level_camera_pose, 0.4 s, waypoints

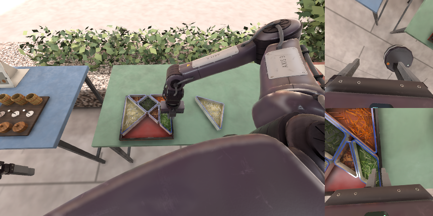R 48 615 329, 0 100 0, 100 0 2, 14. L -472 446 14, 0 100 0, 91 0 42, 110. Base. Head -25 58. Camera 679, 0 85 53, 100 0 0
R512654332500600500600500502014 L382611254500600500591500542110 B500500500 E500500

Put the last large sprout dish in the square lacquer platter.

R524646335500600500599500513024 E501500
